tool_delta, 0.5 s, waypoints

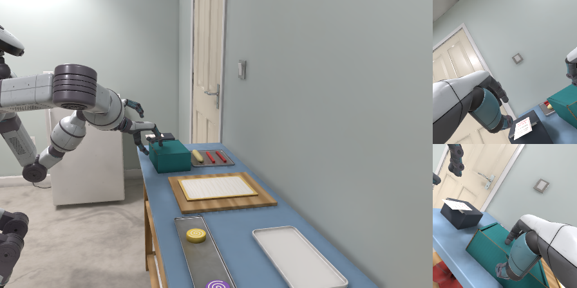R -274 447 1571, 34 91 25, 74 -42 53, 33, tips 21 21 153, 21 97 155, 9 54 93. L -390 364 1789, 76 62 22, -59 79 -18, 34, tips 21 -31 153, 30 -85 155, 6 -85 154. Base. Camera 531, 1 26 97, 100 -3 0

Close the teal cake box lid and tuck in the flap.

R500502484506503493492t500500500i502482498m500499499 L499541542517499500489t500495500i500506500m500503500 B500500500
